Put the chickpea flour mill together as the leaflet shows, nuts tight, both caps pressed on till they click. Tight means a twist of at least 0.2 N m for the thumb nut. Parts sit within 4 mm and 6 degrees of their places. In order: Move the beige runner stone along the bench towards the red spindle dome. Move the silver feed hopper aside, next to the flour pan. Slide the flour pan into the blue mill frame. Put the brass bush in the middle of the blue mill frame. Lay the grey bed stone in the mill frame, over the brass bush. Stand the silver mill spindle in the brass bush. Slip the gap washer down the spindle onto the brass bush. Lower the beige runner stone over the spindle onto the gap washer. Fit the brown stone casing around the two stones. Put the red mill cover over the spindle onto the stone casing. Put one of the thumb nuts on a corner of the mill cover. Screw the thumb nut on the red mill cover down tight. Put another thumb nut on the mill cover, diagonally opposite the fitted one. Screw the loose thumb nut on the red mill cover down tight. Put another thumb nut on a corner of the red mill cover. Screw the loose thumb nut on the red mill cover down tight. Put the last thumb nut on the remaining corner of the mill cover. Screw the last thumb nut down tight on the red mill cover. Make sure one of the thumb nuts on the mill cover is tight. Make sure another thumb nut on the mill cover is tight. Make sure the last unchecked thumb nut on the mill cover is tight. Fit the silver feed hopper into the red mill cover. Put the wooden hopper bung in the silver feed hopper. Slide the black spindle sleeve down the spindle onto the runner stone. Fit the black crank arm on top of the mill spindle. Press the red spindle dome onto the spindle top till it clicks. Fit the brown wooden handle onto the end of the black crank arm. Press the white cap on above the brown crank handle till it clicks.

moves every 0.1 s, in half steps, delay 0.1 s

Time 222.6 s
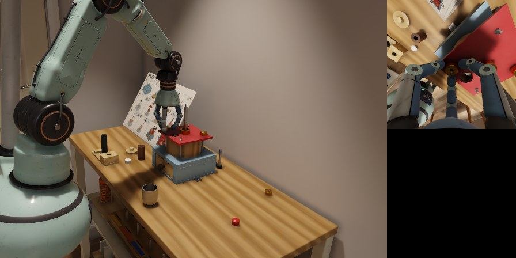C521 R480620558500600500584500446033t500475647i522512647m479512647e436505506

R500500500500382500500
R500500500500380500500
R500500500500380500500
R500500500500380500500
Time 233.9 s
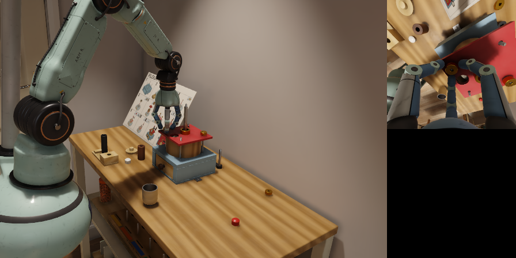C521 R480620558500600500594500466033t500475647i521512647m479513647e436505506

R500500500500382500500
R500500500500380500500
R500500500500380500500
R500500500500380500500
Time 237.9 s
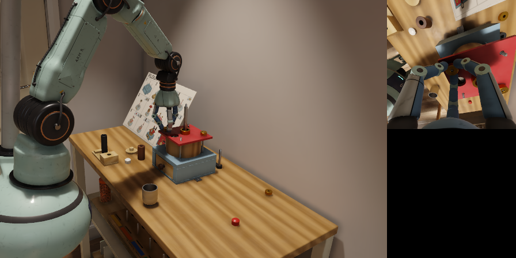C521 R480621558500600500593500464018t500484646i518502645m488514646e436505506

Rt501514494
hold
Rt501514493i484498493m514484491
R501500498500500500500
hold
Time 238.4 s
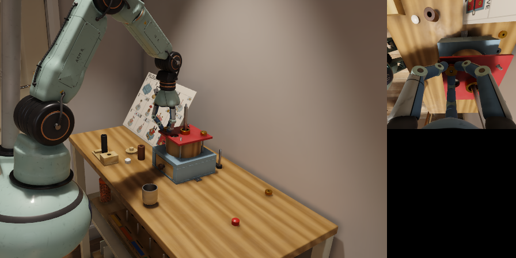C521 R480621559500600500600500502018t500484647i514507646m483509647e436505506

R500500497
hold
R500500500
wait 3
R501500498t500510495i490498495m511487493
Rt500504498i496500498m504495498
Rt500499500i501501500m499501500
Rt500497500i502502500m497502500
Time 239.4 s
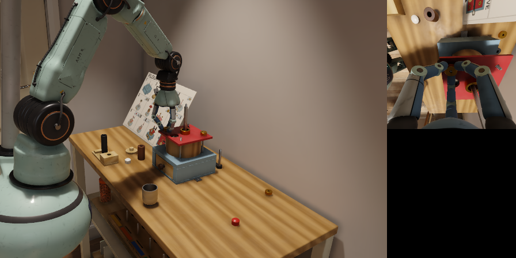C521 R480621559500600500600500502019t500483647i514507646m482510647e436505506

Rt500495500i504503500m496502500
Rt500489499i510506500m492505499
Rt500491500i508505501m495503500
Rt500495500m498502500
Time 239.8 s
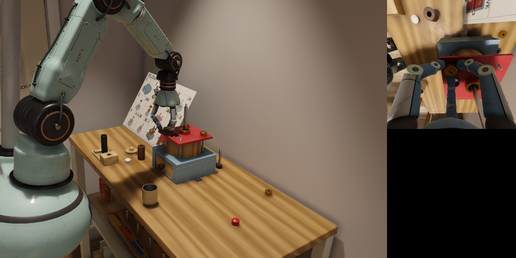C521 R480621559500600500600500502035t500474647i521511646m476513647e436505506

hold
Ri501501500
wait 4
R500502500
hold
hold
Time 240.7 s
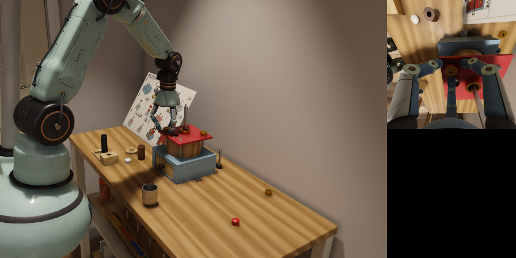C521 R480621559500600500600500502040t500472647i524514647m476514647e436505506

hold
R500482497
R499460494
R499426494
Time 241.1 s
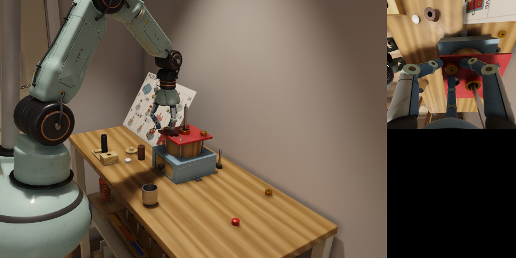C521 R480618559500600500600500502040t500472647i524514647m476514647e436505506

R502400497
R515384494499496502500
R532386484499492502500
R564418466497482500500
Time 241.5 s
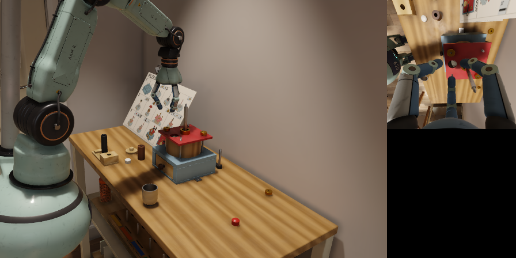C521 R482596557500600500600501504040t500472647i524514647m476514647e430500499

R594456451496472499500
R610482443496466499500
R615496440498464499500
R616502438497464498500
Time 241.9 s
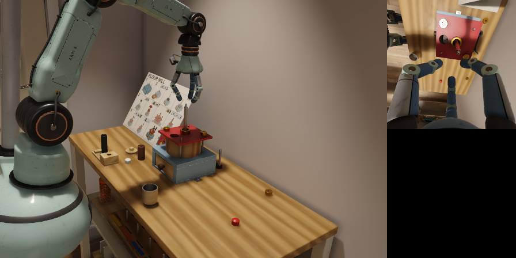C521 R502587546500600498597501525040t500472647i524514647m476514647e434501496

R615502440497464498500
R615502440497464498500
R616502438498466496500
R616502438498466496500
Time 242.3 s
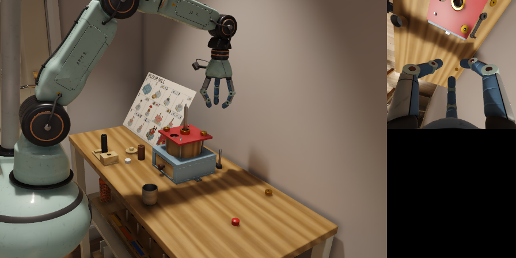C521 R527587533501600497587501550040t500472647i524514647m476514647e448507497

R616504438496464495500
R615506440496464495500
R612512443498466496500
R602540450498472496500
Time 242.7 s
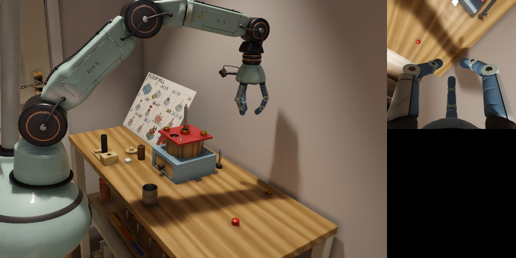C521 R551587519504600496571500571040t500472647i524514647m476514647e464519495

R588572462498476496500
R560602481500486497500
R534620496500494497500
R519630505
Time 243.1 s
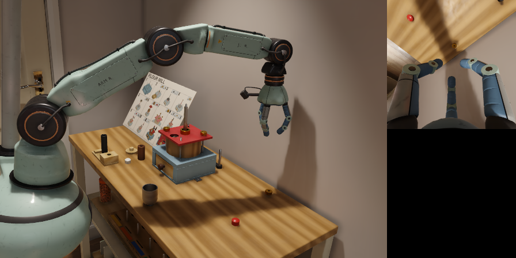C521 R567601512505600497560500580040t500472647i524514647m476514647e479536493

R515628507
R515626507
R514616505
R511586506
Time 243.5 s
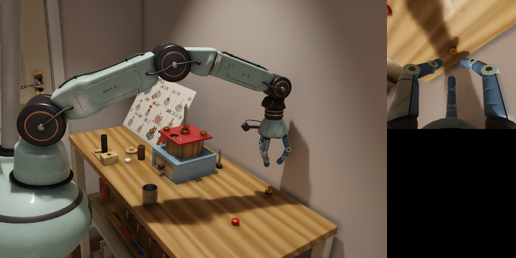C521 R571628512506600496559500580040t500472647i524514647m476514647e485547495

R506554502
R502526501
hold
hold
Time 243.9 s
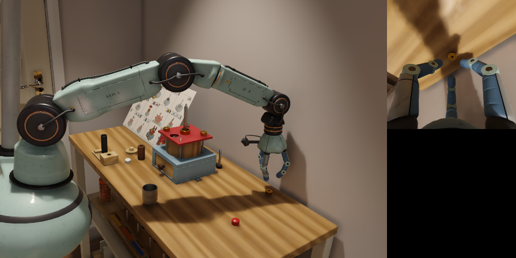C521 R572642513506600496559499580040t500472647i524514647m476514647e488555496

hold
hold
R503512500
R504528501
R505542504
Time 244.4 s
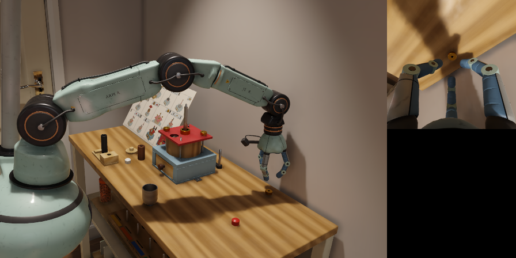C521 R572643513506600496559499580040t500472647i524514647m476514647e488555496

R503548502
R503548500
R503544500
R503536500
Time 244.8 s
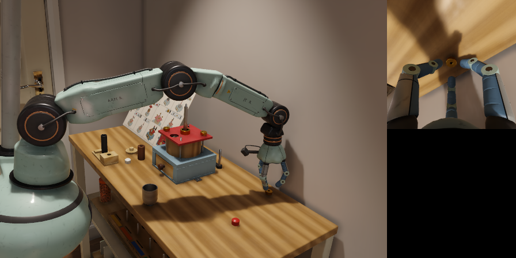C521 R573652513506600496559500580040t500472647i524514647m476514647e490562496

R501528498
R501518498
hold
hold
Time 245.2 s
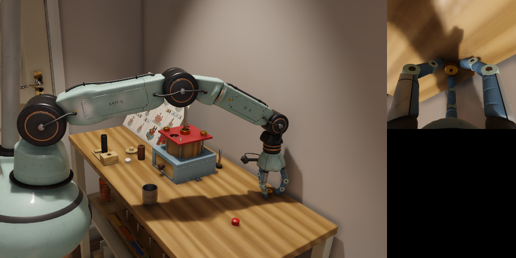C521 R574658513506600496559499580040t500472647i524514647m476514647e491566496

Rt500506500i495498501m506496500
Rt500512500i490495501m511493500
Rt500512500i489494500m511493499
Rt500507500i494496499m505497499
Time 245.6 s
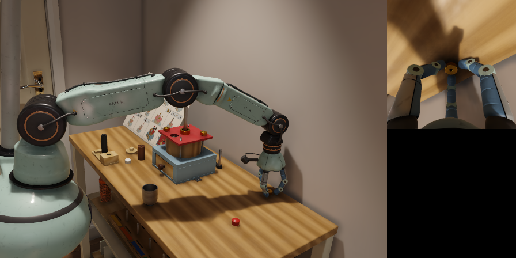C521 R574658513506600496559499580025t500480647i519511647m482510647e491566496

Rt500504498i494496497m506496497
Rt500509495i488493493m512493493
Rt500511494i485492492m515492492
Rt500508496i489493494m512494494
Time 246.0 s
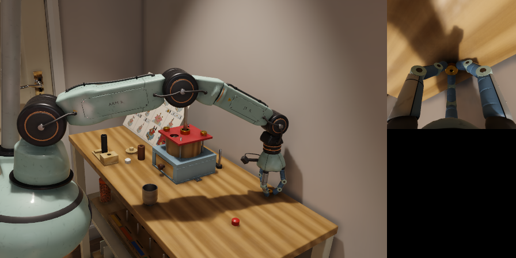C521 R574659513506600496559499580020t500482647i516509647m485509647e491566496

hold
hold
R499482502i489494494
R497460500
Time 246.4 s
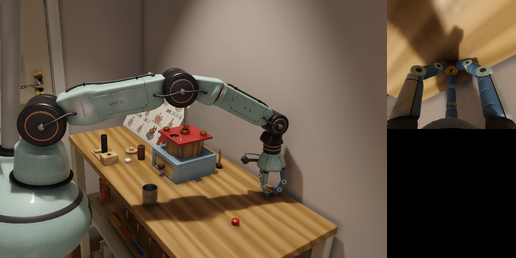C521 R574658513506600496560499580020t500482646i516509647m485509647e491566496

R496424502
R495396504
R489382507499498502500t500509496i488494494m512493494
R478384516500494503500t500510495i487493493m513492492
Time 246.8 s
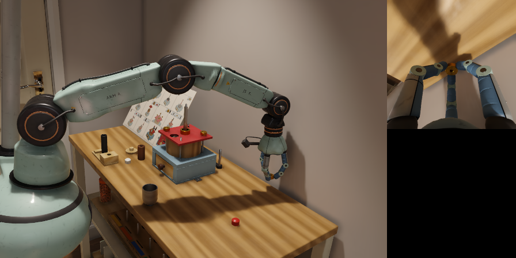C521 R573643514507600496559499580020t500482646i516509646m485509647e488556496

R451406541502486501500t500511494i485492492m515491491
R423438564500480500500t500512494i484491491m516491491
R407454575499476502500
R403458577500476503500
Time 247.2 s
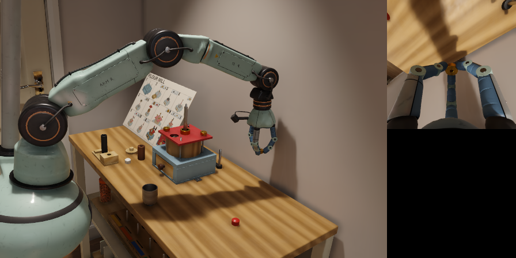C521 R563624522507600497552499586019t500483646i516509646m485509646e479538499

R403460577500476503500
R403460577500476503500
R404460578500476503500
R404460578500476503500
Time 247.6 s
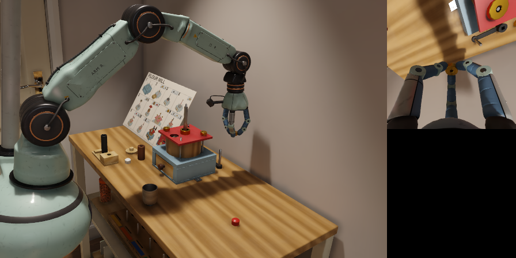C521 R542615539506600498535499594019t500483646i516509646m485509646e464523504

R404462578500476503500
R404462578500474503500
R403462577500474503500
R407468575500476503500
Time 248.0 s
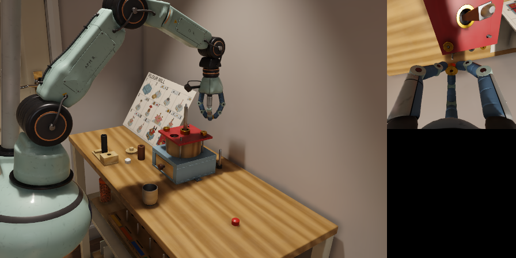C521 R519605558506600500515500599019t500483646i516509646m485509646e452514508

R416498569500480503500
R432530556500484503500
R460544532500490503500
R486540512
